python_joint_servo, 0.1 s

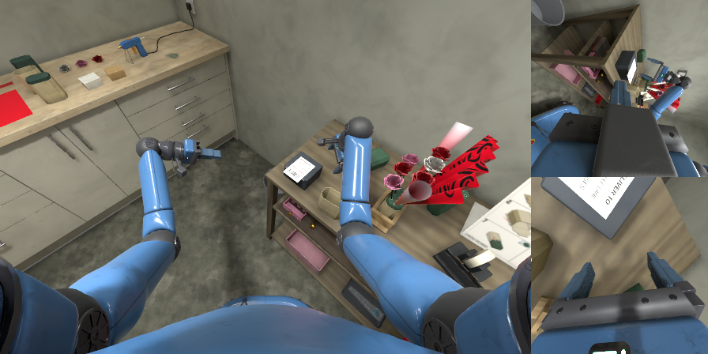R joints 7 30 90 3 -103 78, 647 -275 115, 29 1 -96, 95 10 29, 94. L joints 18 27 81 65 -98 1, 631 182 161, 28 -85 -44, -12 -48 87, 0. Torso joints 638. Base. Head 0 54. Camera 103 0 754, 58 0 -81, 0 -100 0
right.servo_j([0.123, 0.516, 1.569, 0.048, -1.793, 1.363])
right.gripper.move(0.094)
left.servo_j([0.310, 0.478, 1.407, 1.135, -1.702, 0.020])
left.gripper.move(0.000)
torso.move(0.638)
base.move(0.000, 0.000, 0.000)
head.move(0.000, 0.949)

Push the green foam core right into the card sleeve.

right.servo_j([0.122, 0.538, 1.507, -0.098, -1.731, 1.274])
head.move(-0.002, 0.948)
